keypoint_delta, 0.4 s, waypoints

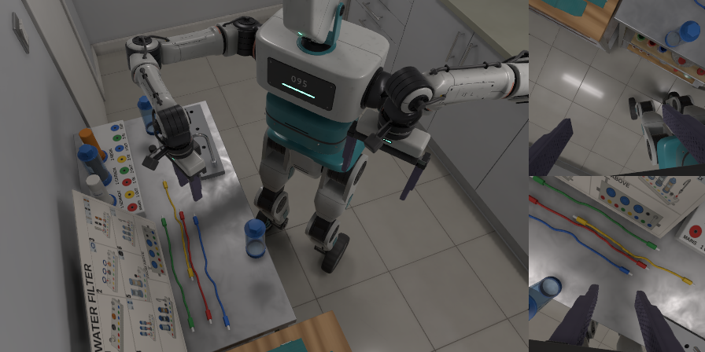R -197 906 610, 0 100 0, -67 0 75, 52. L 243 734 520, 0 100 0, -84 0 55, 128. Base. Camera 1962, 0 81 58, 100 0 0

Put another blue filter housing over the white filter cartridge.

R570505468520499526483500473 L500500500500500500500500500 B500500500
